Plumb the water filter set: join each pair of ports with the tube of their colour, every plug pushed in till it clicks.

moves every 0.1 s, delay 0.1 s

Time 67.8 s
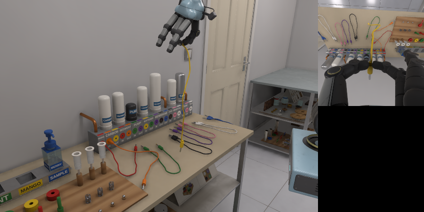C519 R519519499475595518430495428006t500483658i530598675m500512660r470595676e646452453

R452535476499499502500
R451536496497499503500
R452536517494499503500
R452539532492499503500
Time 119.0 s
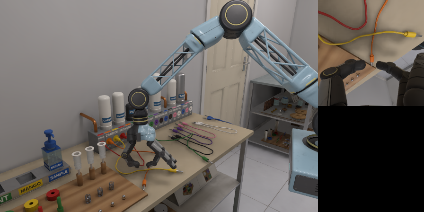C519 R484636463505598479600494495026t500474658i530623659m500523660r470624657e569496497

R502507493e497506504
Re500502502
hold
hold
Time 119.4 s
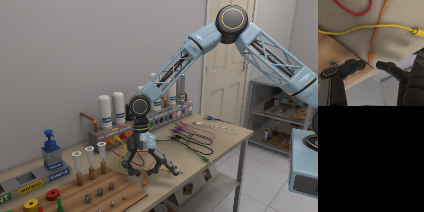C519 R485639458506598479600495503026t500474658i530623659m500523660r470624657e567500499

R502507502500500500500e499506508
R503514503e497513515
R502517503e497516518
R500515502500499501500e497516517
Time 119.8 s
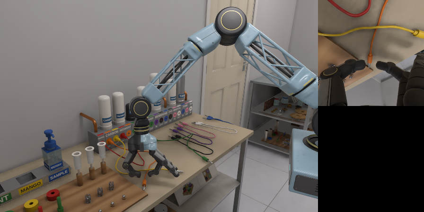C519 R485642459506598479600494503026t500474658i530623659m500523660r470624657e566502502

R500511500e498513514
R500507500500500500500e498510510
R500503500e500507508
R501501500e501505508
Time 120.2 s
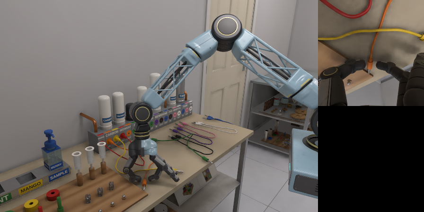C519 R485647459506598479600495504026t500474658i530623659m500523660r470624657e565508508

R503501500e502504508
R504502500t500502500i500502498m500499500e502504508
R504504500t500505500m500495500e502505509
R504505500e501506509
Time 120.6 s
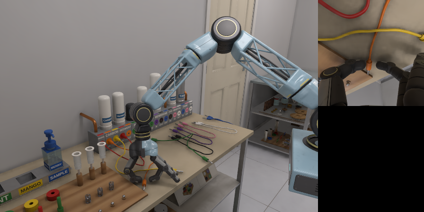C519 R486648459506598479600495504025t500474658i530623659m500523660r470624657e566510511

R503504500t500504500m500495500e501507508
Rt500503500m500495500e501506507
Rt500503500m500495500
Rt500503500m500495500
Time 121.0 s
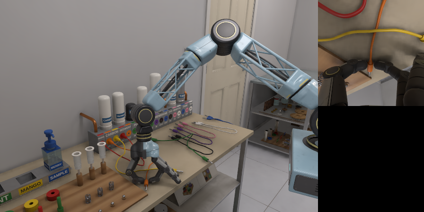C519 R487649459506598479600495504014t500479658i530622659m500517660r470624657e566512515

Rt500502498i500502498m500494497r500500501
Rt500511494i500499501m500481488r500496504
Rt500519488i500496504m500470477r500493506
Rt500521486i500493506m500468475r500493506
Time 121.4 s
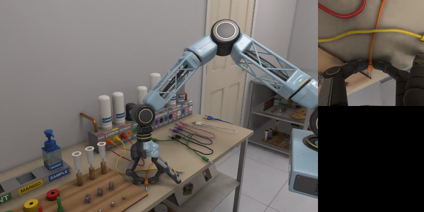C519 R487650459506598479600495504009t500481657i530621660m500513659r470624658e566513515

Rt500523486i500491507m500467475r500492506
Rt500520488m500469478r500492506
Rt500522486i500492506m500466474r500492506
R500501500500500501500i500492506r500492505
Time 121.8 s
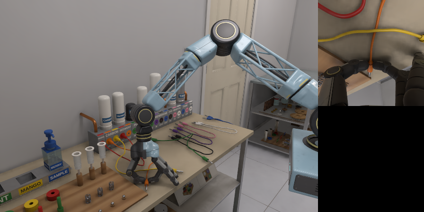C519 R487649459507598479600494504007t500483657i530618663m500513659r470614666e566513515

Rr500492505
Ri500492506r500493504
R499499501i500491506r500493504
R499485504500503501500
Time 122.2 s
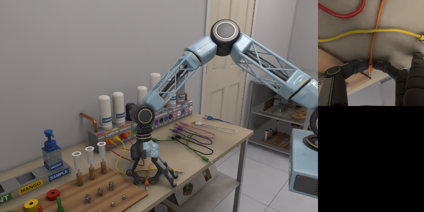C519 R488649459507598480600494504007t500483657i530617664m500513659r470604672e566513515

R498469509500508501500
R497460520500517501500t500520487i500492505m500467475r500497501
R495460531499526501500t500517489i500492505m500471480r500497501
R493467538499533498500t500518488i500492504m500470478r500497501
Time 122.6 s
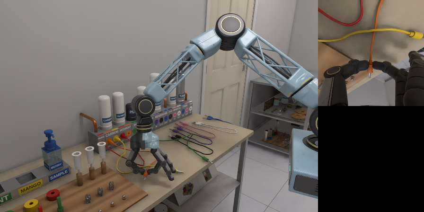C519 R487639463504598479599494491007t500483657i530607670m500513659r470599675e572505515

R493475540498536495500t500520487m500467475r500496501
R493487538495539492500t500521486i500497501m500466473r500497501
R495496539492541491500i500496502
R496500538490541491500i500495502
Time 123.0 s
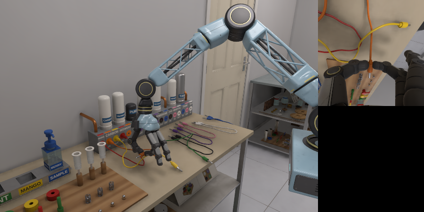C519 R483628479498597476581487443007t500483657i530599674m500513659r470594676e580498516

R496501538488541491500
R497499538487541493500
R497497538486541496500
R498494537485541498500
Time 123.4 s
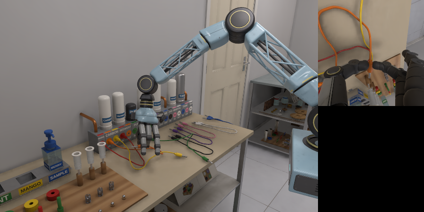C519 R481628495491592463531467411007t500483657i530594676m500513659r470594676e585501524

R497493537485541500500
R496492539485540503500
R496491540485538505500
R493497546486532506500
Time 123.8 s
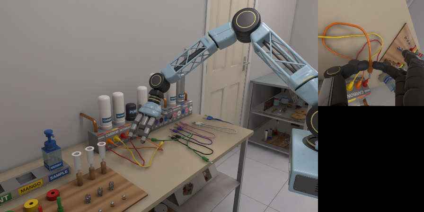C519 R479625511467583456477447418006t500483657i530594676m500513659r470594676e597501533

R489507549488526507500
R486522545491518507500
R486532536494511506500
R487532526497506505500
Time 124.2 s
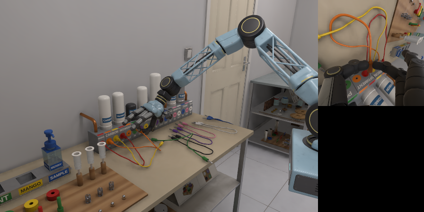C519 R475627531444572460453432443006t500483657i530594676m500513659r470594676e607510547

R489525517499504504500
R494513507
hold
Rt500519488i500498501m500469477r500499501
